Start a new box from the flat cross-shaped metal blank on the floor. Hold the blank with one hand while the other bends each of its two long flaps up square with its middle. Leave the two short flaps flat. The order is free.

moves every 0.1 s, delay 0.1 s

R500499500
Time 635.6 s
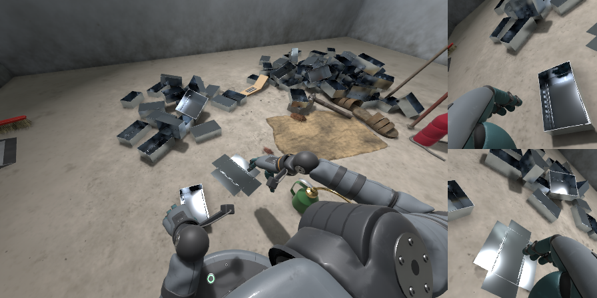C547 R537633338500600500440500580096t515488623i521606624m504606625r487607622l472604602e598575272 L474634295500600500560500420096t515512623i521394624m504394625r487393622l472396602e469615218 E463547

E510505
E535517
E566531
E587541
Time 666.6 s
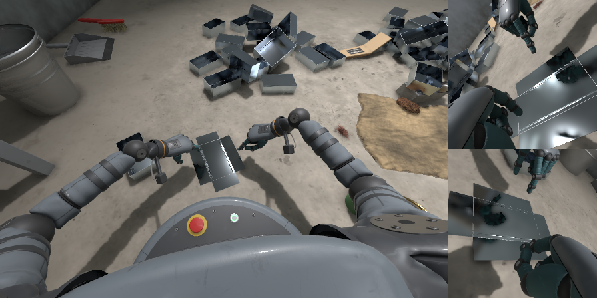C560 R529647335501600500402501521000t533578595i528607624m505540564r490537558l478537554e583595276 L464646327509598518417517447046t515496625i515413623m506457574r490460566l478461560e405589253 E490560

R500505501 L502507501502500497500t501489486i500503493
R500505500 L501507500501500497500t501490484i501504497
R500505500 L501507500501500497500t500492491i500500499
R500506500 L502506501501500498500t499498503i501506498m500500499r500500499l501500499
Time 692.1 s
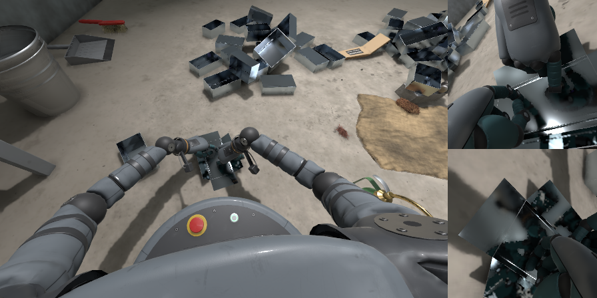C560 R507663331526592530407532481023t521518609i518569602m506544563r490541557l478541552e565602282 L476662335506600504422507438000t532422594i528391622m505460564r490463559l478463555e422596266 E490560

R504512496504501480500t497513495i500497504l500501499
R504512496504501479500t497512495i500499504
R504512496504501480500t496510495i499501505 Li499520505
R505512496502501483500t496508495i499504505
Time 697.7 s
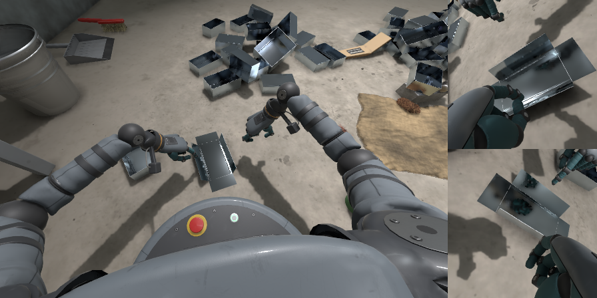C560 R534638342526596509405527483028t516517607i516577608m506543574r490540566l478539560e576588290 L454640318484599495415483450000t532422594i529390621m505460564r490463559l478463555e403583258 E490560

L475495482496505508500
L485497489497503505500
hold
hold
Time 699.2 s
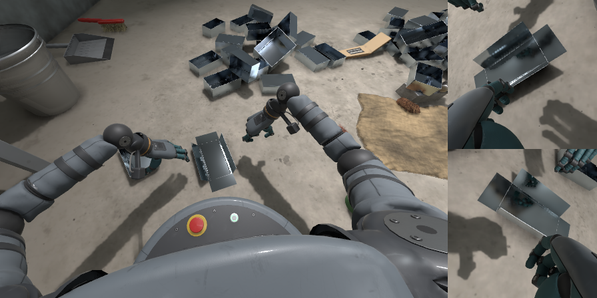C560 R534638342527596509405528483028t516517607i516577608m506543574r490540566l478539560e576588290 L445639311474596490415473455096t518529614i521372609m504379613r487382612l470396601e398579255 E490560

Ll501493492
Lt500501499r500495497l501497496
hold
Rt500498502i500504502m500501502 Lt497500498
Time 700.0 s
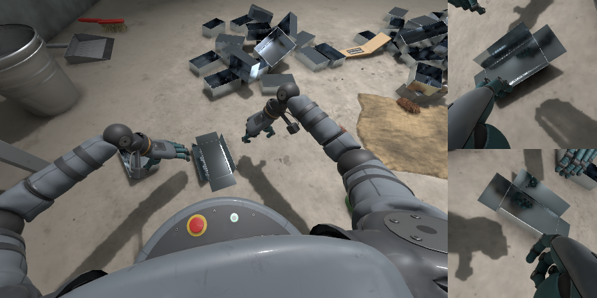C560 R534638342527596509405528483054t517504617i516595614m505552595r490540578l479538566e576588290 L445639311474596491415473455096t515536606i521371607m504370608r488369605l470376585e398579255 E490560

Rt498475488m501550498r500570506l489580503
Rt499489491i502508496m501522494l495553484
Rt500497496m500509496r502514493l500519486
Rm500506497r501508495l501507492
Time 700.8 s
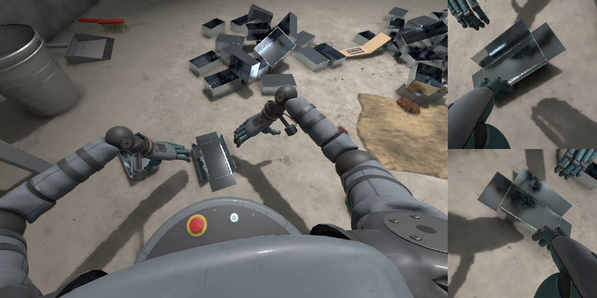C560 R532641341527596509406528482096t515464606i521629607m504630608r488630604l469625584e575589290 L445642311474596491415473455096t515536606i521371607m504370608r488369605l470376585e399580254 E490560

R491524497 L502525498501500501500
R494522498 L503522500
R495518498501500501500 L504517501
R495513498 L505513501
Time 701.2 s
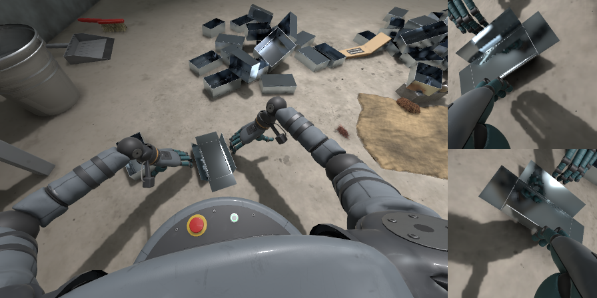C560 R529652340527596508406528481096t515464606i521629607m504630608r488631604l469625583e571593289 L446653311473596491415472455096t515536606i521371607m504370608r488369605l470376585e402584254 E490560

R495508498 L505508501
R495505498 L505504501e503501505
R496502498 L504501501
Lm500498499
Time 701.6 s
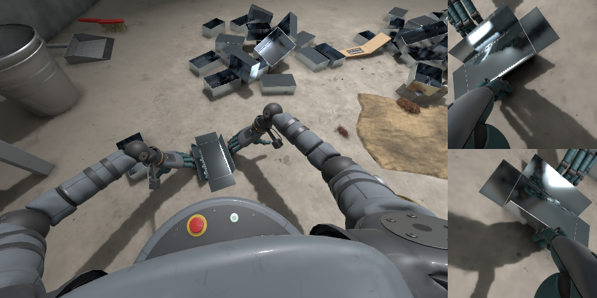C560 R527656340526596509406527482096t515464606i521629607m504629609r488631604l469625583e569594288 L448657311473596491415472455096t515536606i521371607m504372609r488369605l470376585e404586255 E490560

L503499501m500496498
Rm501503498
Lm501495497
R496500498m501504497 L503499501
R494500497 L504499502m501495497
R492500496m501505497 L506499502
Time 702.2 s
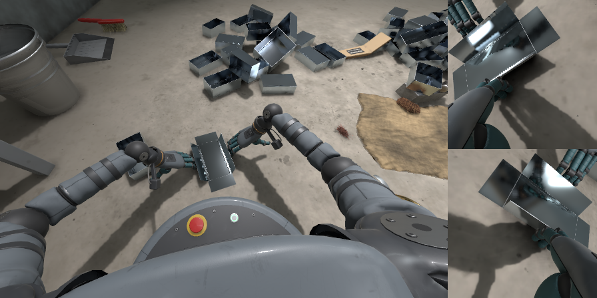C560 R527657339526596509405527482096t515464606i521629607m504628610r488631604l469625583e569594288 L448657311474596491415472455096t515536606i521371607m504372610r488369605l470376584e403586255 E490560

R490500496m501506496 L507498502m500494496
R489500496
R488500495m502508495 L508499502m500492494
R487500494m502509494 L509499502m501491494
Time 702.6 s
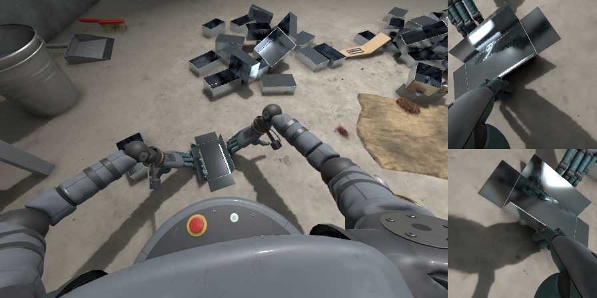C560 R526657339525596509405526483096t515464606i521629607m503626611r488631604l469625583e569595288 L448657312474596491415473454096t515536606i521371607m503374611r488369605l470376584e403586255 E490560

R486501494m503510493 L510499502m501489493
R486501494m503512492 L512498503
R486501494m503513491 L514497503m502487491
R486501494m504514491 L515496503m502486491
R485502494m504514490 L517496504499502500500m502484489
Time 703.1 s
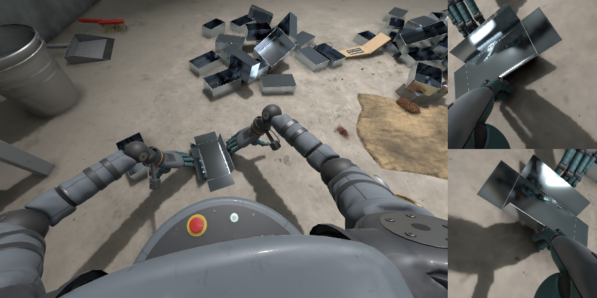C560 R525657339525597509405526484096t515464606i521629607m503625611r488631604l469625583e569595288 L448657312474596491416473453096t515536606i521371607m503375612r488369605l470376584e403586255 E490560

Rm504515489 L518496505
Rm504515488 L519495505m502481487
Rm505516488 L519495504m503480486
R486500493m505516488 L520494505m503479485
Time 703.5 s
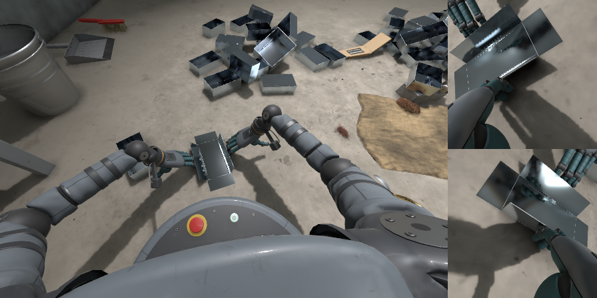C560 R525657339524597508404525485096t515464606i521629607m503627610r488631604l469625583e569595288 L449657312474596490416473453096t515536606i521371607m503376612r488369605l470376584e404586256 E490560

Rm505515488 L520494505m504479484
L519494505m505479483
Rm505514488 L519494505m505478482
R486499494 Lm505478481
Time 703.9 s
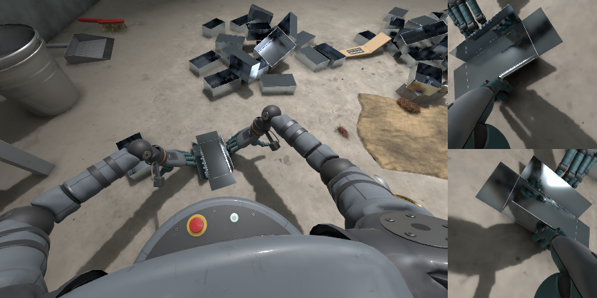C560 R525657339525596508405526485096t515464606i521629607m503629609r488631604l469625583e569595288 L450657312473596490417472452096t515536606i521371607m502375612r488369605l470376584e405587257 E490560

R486499494m506515487 Lm506477480
hold
Lm506478480
Rm506517486
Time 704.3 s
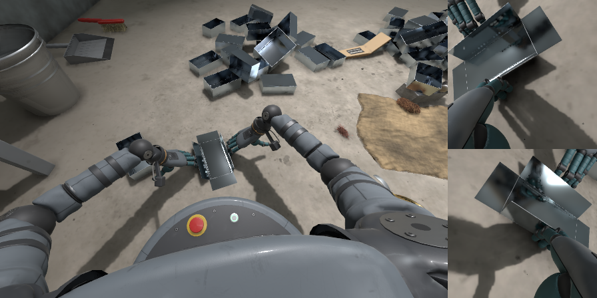C560 R525657339525596508405526485096t515464606i521629607m503628609r488631604l469625583e569595287 L450657312473596489417471452096t515536606i521371607m503372610r488369605l470376584e405587257 E490560

Lm505479481
Rm507518486
R484500493m507518485 L518493505
L519493505
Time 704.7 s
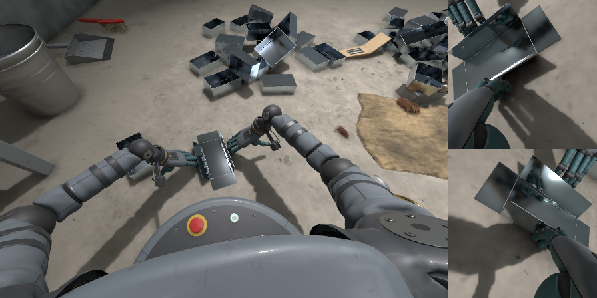C560 R526657339525596508405526485096t515464606i521629607m503628609r488631604l469625583e569595287 L450657312473596489417471452096t515536606i521371607m504369608r488369605l470376584e405587257 E490560

R483501493 L521492505
R483501492m507518485 L521492505
R483501492m506519485 L521493506
Rm506519484 L520493506m504484484
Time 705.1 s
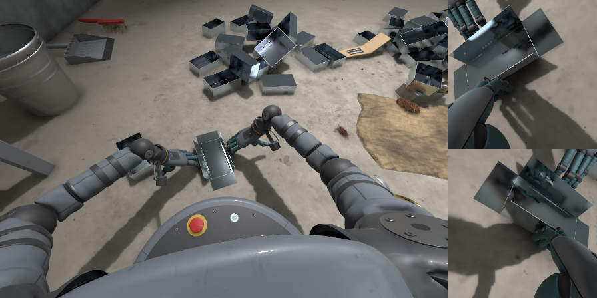C560 R525657339525596509405526485096t515464606i521629607m504629609r488631604l469625583e569595287 L452656313473596489417472452096t515536606i521371607m505367607r488369605l470376584e406587258 E490560

L519493505m504485486
L518494504501504499500m503487488
R485500493 L519495504501504498500m503488488
Rm506518485 L519495505m503488489
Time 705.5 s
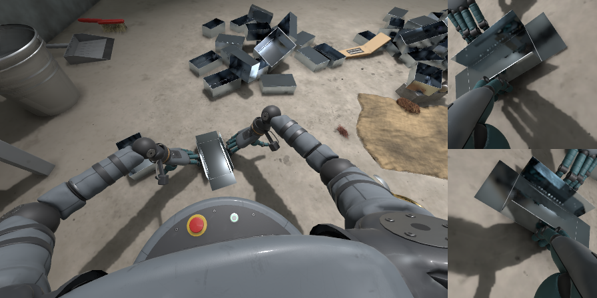C560 R525657339525596508405526485096t515464606i521629607m504630608r488631604l469625583e569595287 L453656314474596490416472453096t515536606i521371607m505365605r488369605l470376584e406587258 E490560

R486500493 L519496505501503498500m503487489
L519496505m503486489
L519496504
L519496504500504498500m502484488
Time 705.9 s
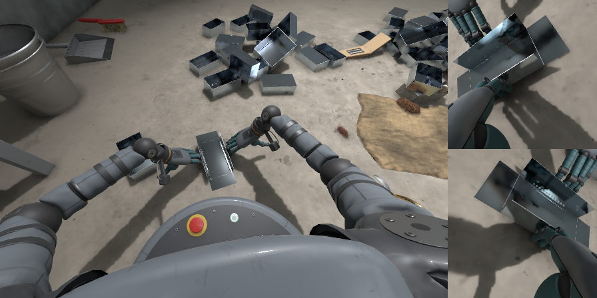C560 R525657339525596509405526485096t515464606i521629607m504630608r488631604l469625583e569595288 L455656314476597491416475452096t515536606i521371607m505370608r488369605l470376584e407588259 E490560

R487500494499495499500 L518497504
Rm506519485 L518497504
L517497503501503499500m503481486
hold
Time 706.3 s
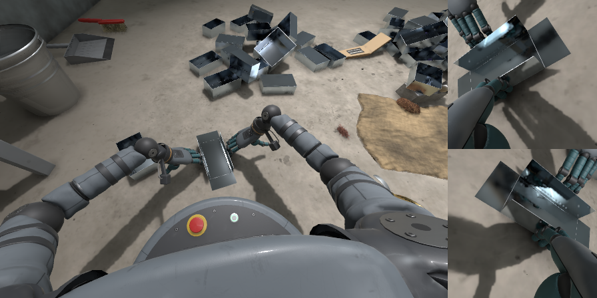C560 R525657339526596508405527485096t515464606i521629607m504630608r488631604l469625583e569595288 L456656315477597491415476452096t515536606i521371607m503372610r488369605l470376584e407588259 E490560

Lm504480485
L516496503m504479484
hold
R487500494 L514497503
R490499495 L511498503m504478483
R492498496499497499500 L508499503499504500500
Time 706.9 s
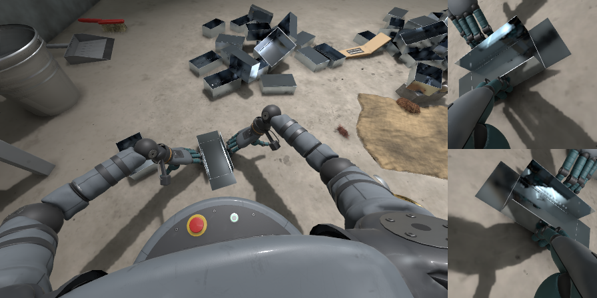C560 R525657340526596509405527485096t515464606i521629607m504630608r488631604l469625583e569595288 L456656315478597492415477452096t515536606i521371607m503373610r488369605l470376584e407588258 E490560

R495496498 L505499503499504500500m504478483
R498494499500497500500 L503499502500504500500m504481484
R499491501t500501501i500499501m501510493r500499502l501498502 L501497502t500498502i500501502m502491494r500502502l501502503
R500485501t500507506i500493506m497493506r500493506l502494507 L499493501500503500500t500493507i500507507m500510508r500508506l502507508
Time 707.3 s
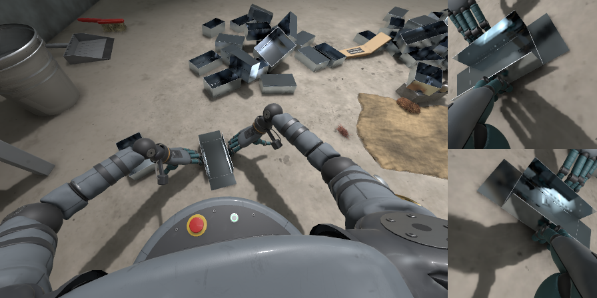C560 R528656340527596508405528484096t515464606i521629607m508635605r488631604l469625583e569594288 L454657315478597492414477454096t515536606i521371607m505362604r488369605l470376584e407588258 E490560

R501478501t500512510i500489510m496484513r500488510l502491510 L497487500t500488510i500511510m499519514r500513510l502511511
R503472502i500489509m498483512r500487510l502492509 L494480499i500513510m499518512r500512509l501511510
R503469501t500508505i500488508m499485509r500488508l501490509 L495474498t500492505i500514509m499515509r500511508l501511509
R495473498502499502500t500505503i500487508m500486508r500487508l500489509 L494471499t500495503i500515508m499513508r500512507l500510508
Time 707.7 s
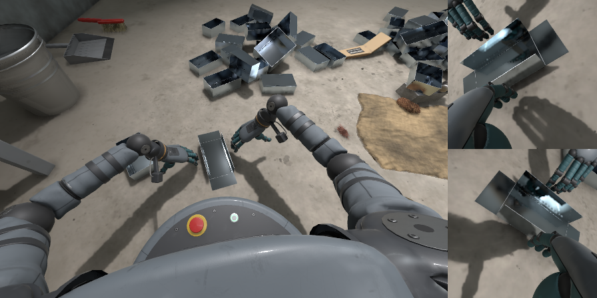C560 R528646340526596509405527482096t515475616i521618617m504620617r488618615l472615594e572592289 L453651315478597493413477456096t515525616i521383618m505380617r488383615l472388597e405586258 E490560

R485480494503498504500t500504502i500488507m500488507r500488505l500489508 L492472500501500500500t500496502i500514506m500512507r500512505l500510507
R475488490504497506500t500504502i500487505m500488504r500488503l500491506 L482479502503500499500t500497502i500512504m500512505r500512503l500510506
R466494487506496508500t500505503i500487503m500488502r500489501l501490505 L470488504505500499500t500495503i500509502m500512502r500510501
R462498486508495510500t500508504i500490500m500489500r500488500l501491504 L463495505506499498500t500492504i500509500m500511500r500512500l501506503
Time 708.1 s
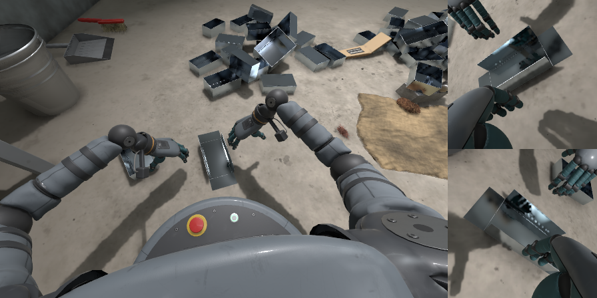C560 R519639337518597515404521480096t515481619i521602625m504604625r488602622l472602603e573591288 L446640316479598496413479455096t515519619i521400625m504395625r488398621l472401605e400581256 E490560

R461499486508494510500t500508504i500490500m500488501r500488500l501492503 L460498505506499498500t500491504i500511500m500512500r500512500l501508503
R461498486507494510500t500511503i500490499m500488500r500488500l500499501 L458498506506499498500t500489503i500510499m500512500r500512500l501510503
R462498486507495510500t500511502i500488500m500488500r500488500l500497502 L458499506506499498500t500490502i500511500m500512500r500513500l500510502
R463498486507495510500t500509501i500488500m500488500r500488500l500492502 L459499506507499498500t500491501i500512500m500512500r500512500l500511501
